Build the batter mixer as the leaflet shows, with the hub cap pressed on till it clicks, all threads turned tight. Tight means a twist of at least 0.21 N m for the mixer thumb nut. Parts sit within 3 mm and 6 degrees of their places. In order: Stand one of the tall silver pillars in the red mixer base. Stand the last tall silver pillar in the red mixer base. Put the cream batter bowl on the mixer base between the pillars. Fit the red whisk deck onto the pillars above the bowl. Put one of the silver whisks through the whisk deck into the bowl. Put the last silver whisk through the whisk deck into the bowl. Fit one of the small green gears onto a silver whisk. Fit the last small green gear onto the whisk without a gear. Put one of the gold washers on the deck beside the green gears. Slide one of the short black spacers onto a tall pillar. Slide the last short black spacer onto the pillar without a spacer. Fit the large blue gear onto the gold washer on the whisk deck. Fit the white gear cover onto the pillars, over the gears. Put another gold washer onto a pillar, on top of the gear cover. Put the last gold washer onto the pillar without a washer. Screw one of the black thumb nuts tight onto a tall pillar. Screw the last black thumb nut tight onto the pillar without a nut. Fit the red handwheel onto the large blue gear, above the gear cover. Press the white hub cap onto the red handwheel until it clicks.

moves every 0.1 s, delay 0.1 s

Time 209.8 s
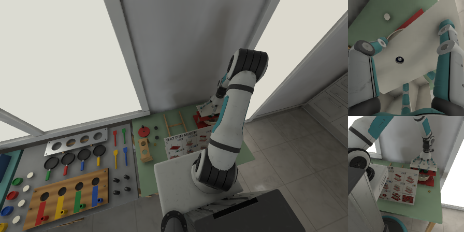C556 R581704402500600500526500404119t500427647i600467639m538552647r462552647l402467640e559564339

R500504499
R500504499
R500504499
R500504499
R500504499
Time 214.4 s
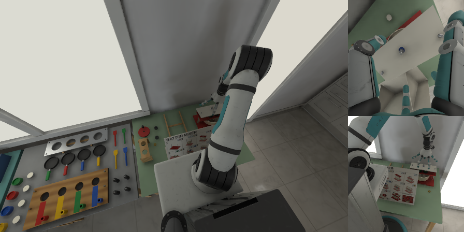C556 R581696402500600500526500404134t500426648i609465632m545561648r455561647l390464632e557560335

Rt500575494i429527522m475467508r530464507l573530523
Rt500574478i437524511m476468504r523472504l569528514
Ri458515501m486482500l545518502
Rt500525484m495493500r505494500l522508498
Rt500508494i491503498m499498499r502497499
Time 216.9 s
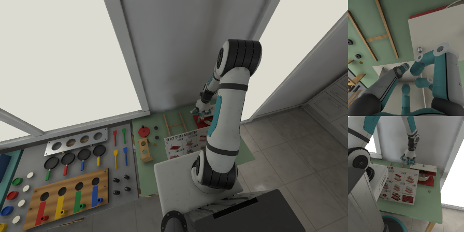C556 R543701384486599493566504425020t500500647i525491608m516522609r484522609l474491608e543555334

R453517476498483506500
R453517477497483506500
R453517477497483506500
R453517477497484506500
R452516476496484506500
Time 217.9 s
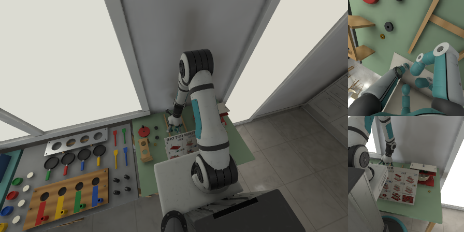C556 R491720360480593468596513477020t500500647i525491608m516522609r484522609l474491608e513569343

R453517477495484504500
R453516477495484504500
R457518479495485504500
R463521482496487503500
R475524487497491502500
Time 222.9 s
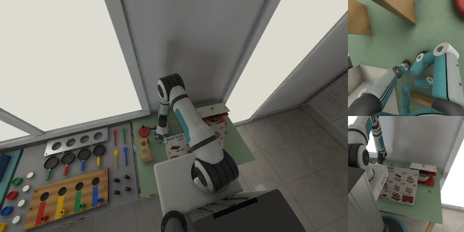C556 R473745352488587452570542558021t500501646i525491608m516522609r484522609l474491608e498595349

hold
hold
Rt500499500
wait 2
R501494499
R501489499502500500500
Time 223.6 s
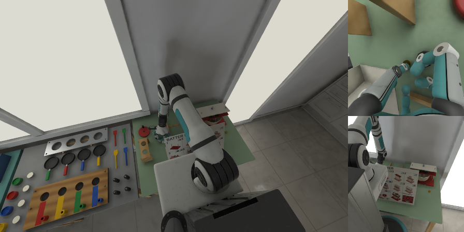C556 R473744351488587452570542558020t500500646i525491608m516522609r484522609l474491608e498594348

R501486499506500499500
R501487499510500498500
R501487498513500497500
R501487498515500496500
R501489498516500496500
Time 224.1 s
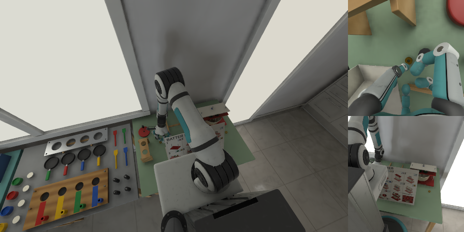C556 R473738352492595469571527565020t500500646i525491608m516522609r484522609l474491608e495582342

R501491498516500496500
R501493498516500496500
R500495498515500496500
R501497498512500497500
R501498499509500498500
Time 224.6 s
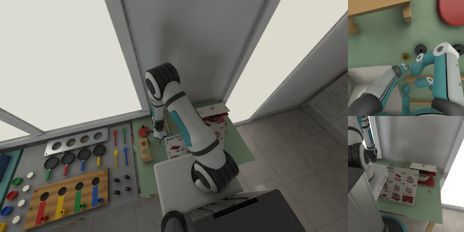C556 R474735352499600496572504569020t500500646i525491608m516522609r484522609l474491608e490574334

R501499499505500499500
R500499499
hold
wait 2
Rt500495503i502500505m500501504r499501504l498500505
Rt500473509i516495524m506508521r494508521l484495524
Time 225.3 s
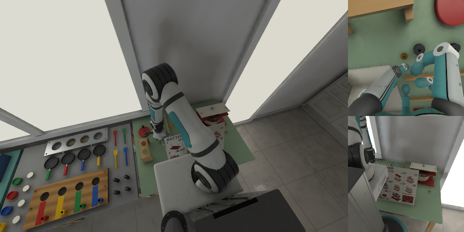C556 R473735352500600500572500569020t500500646i525491608m516522609r484522609l474491608e489573333

Rt500441509i547485536m520527536r480527536l453485536
Rt500429501i576475519m529540533r471541533l424475519
Rt500442494i565479503m531542517r469542517l435479503
Rt500463490i541487488l459487488
Ri516495490m510513498r490513498l484495490
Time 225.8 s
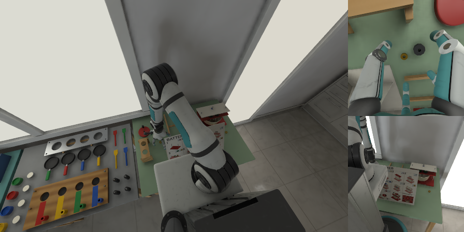C556 R473735352500600500572500569143t500422651i600467639m547565648r453565648l400467639e489573333

Ri509497493m503504499l491497492
Ri506498495l494498495
Rt500499500
R501498499t500505500m499499500r501499500
R501491499500502500500t500510500m497496500r503496500
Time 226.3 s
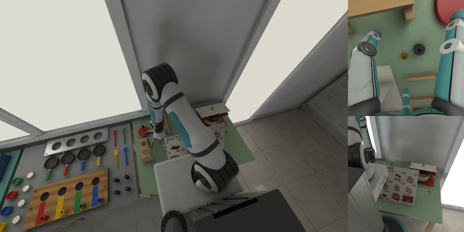C556 R473735352500600500572500569158t500410646i611464631m553573647r447572647l387463629e489573332

R501485499500505500500t500512500m495493500r505493500
R501487498500511500500t500510500m494492500r506492500
R500495497500516500500t500507500m494491500r507492500
R500503497500519500500t500505500m494491500r507491500
R500510497500519500500t500504500m493491500r507491500
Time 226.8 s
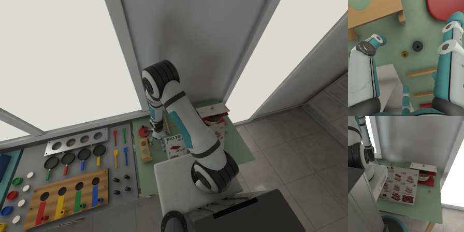C556 R473731351500600500584500555135t500426647i610464632m545562647r455562647l387463629e489570331

R500516497500517500500t500504500m493491500r506491500
R500520497500515500500t500506500m493491500r506491500
R500521498501510500500t500507500m493491500r507491500
R501519499t500508500m493491500r507491500
R501512499500501501500t500508500m493491500r507491500
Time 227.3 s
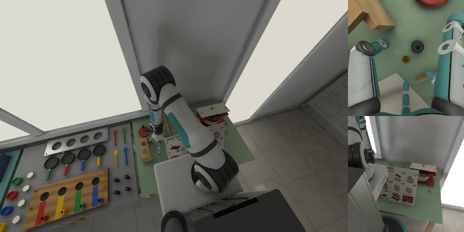C556 R473740350501600500595499531107t500434647i610464632m535548647r465548647l387463629e486579334

R501505499t500508500m493491500r507490500
Rt500508500m493490499r507490499
Rt500508500m493490495r507490494
Rt500509500m493490491r507490490
Rt500510500m493491488r506491488
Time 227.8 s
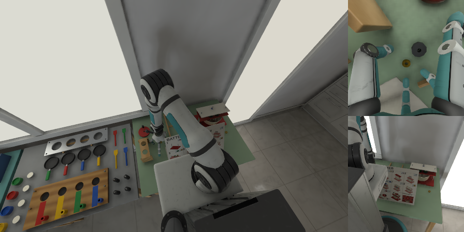C556 R473743350500600500595500531075t500447647i610464632m524534644r476533644l387463629e485580335

Rt500511496m494492490r506492491
Rt500511492m494492494r506492495
Rt500511489m498497498r502497498
Rt500510489m498497499r502497499
Rt500510493m498497500r502497500
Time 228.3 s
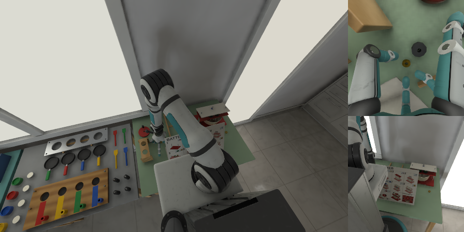C556 R473743350500600500595500531046t500464638i610464632m516523633r484523633l387463629e485580335

Rt500509497
Rt500501502m499498499r501499499
Rt500501500i501500499m497495497r503495497l504501503
Rt500496499i503499497m500499500r500499500l500500499
Rt500501499r500500501l499500499
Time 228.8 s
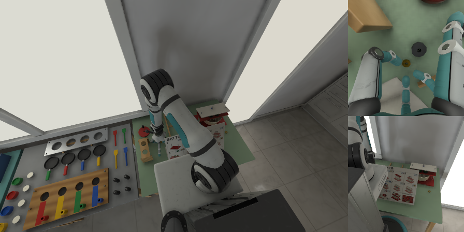C556 R473743350500600500595500531034t500472634i609465633m514519631r486519631l389464631e485580335

Rt500502499m501501501
Rt500507497i502499498m498497498r502497498l500500501
Rt500502500i503499497m500501500r500501500l500500501
Rt500501500m499500500r501500500
Rt500500501i504499496m501502501r499502501
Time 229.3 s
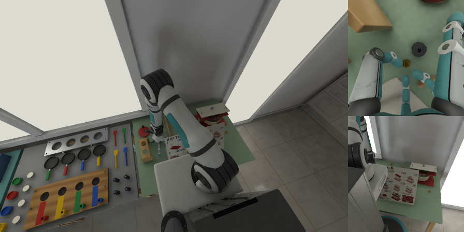C556 R473743350500600500595500531031t500475632i610464632m513518631r487518632l387463629e485580335

Rl499500499
R501500500l498499498
R501504500
R501509500
R501513500
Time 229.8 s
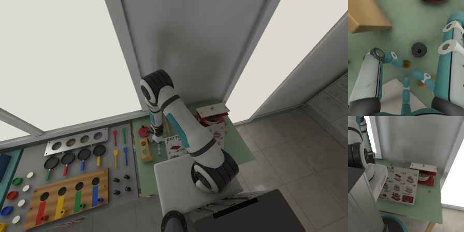C556 R472745350500600500595500531033t500475632i610464632m514520632r486520632l387463629e485582335

R501514500
R501509500
R501503499
R501500499501500500500
hold
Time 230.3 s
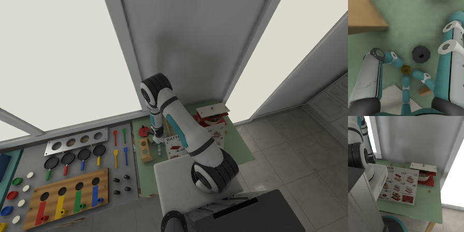C556 R472749350500600500595500531033t500475632i610464632m514520632r486520632l387463629e484586336

Rt500500501
Rr499500501
Rt500501501i502499498m500499501r500499501
Rt500505501m497496501r502496501
Rt500508500m495493500r505493500
R501500500t500505500m497496500r503496500
Rt500506496i501500499m496495496r504495496l502501502
